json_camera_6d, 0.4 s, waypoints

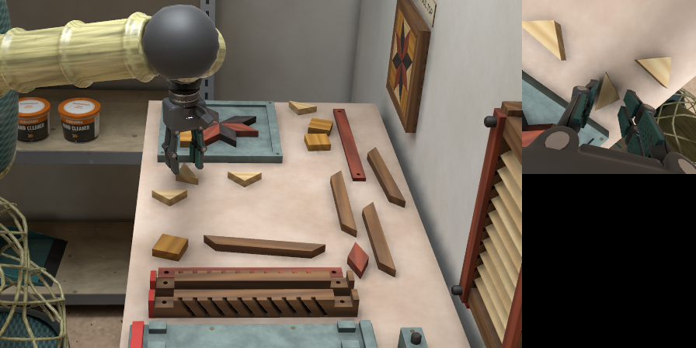R -168 -31 1913, -4 86 51, -88 21 -42, 44. Base. Camera 1005, 4 -86 -51
{"arm": {"position": [-0.168, -0.031, 1.913], "rotation": [0.467, 0.470, -0.749, -0.883, 0.208, -0.420], "gripper": 0.044}, "base": [0.000, 0.000, 0.000]}

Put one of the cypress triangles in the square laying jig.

{"arm": {"position": [-0.170, -0.017, 1.922], "rotation": [0.466, 0.471, -0.749, -0.884, 0.208, -0.420], "gripper": 0.044}, "base": [0.000, 0.000, 0.000]}
